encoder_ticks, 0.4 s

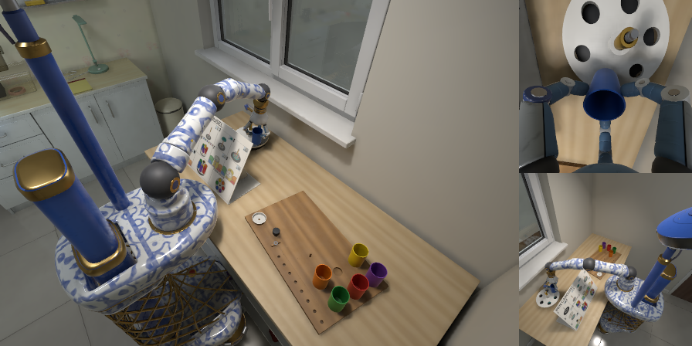R joints -30 67 -20 51 29 63 32, 644 272 843, 1 15 -99, 92 -39 -5, 49, tips 0 -34 136, 28 15 134, -28 15 133. Torso joints 536. Base. Camera -59 -617 1675, 45 55 -70, 78 -63 0
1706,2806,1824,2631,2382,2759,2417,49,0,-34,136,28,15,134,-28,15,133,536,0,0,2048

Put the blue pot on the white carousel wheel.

1691,2916,1781,2411,2331,2905,2524,34,0,-26,133,21,10,131,-20,11,130,536,0,0,2048
